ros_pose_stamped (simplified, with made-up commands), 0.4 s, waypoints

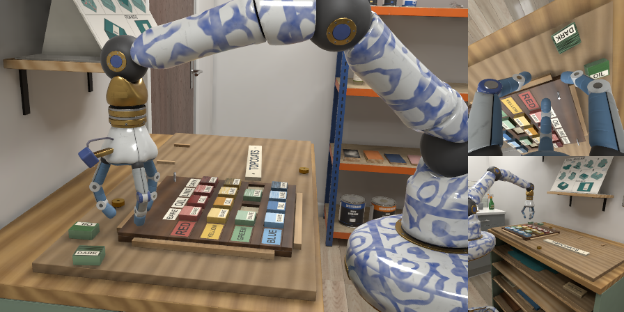R 604 139 93, -1 0 -100, 62 -79 -1, 54, tips 0 -35 146, 30 18 147, -30 18 147. Base. Camera 337 872 418, 12 -95 -28, -99 -14 3
pose: {position: {x: 0.6045, y: 0.1385, z: 0.0928}, orientation: {x: -0.945, y: -0.326, z: 0.005, w: 0.003}}
gripper: {position: 0.0538}
thumb: {thumb_x: 0.0000, thumb_y: -0.0348, thumb_z: 0.1465}
index: {index_x: 0.0301, index_y: 0.0176, index_z: 0.1468}
middle: {middle_x: -0.0304, middle_y: 0.0176, middle_z: 0.1465}
base: {forward: 0.0000, left: 0.0000, turn_left: 0.000}

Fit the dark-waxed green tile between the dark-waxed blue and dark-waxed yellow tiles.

pose: {position: {x: 0.6044, y: 0.1384, z: 0.0929}, orientation: {x: -0.945, y: -0.326, z: 0.005, w: 0.003}}
thumb: {thumb_x: 0.0000, thumb_y: -0.0349, thumb_z: 0.1465}
index: {index_x: 0.0292, index_y: 0.0173, index_z: 0.1465}
middle: {middle_x: -0.0304, middle_y: 0.0177, middle_z: 0.1465}
base: {forward: -0.0011, left: 0.0485, turn_left: 0.000}
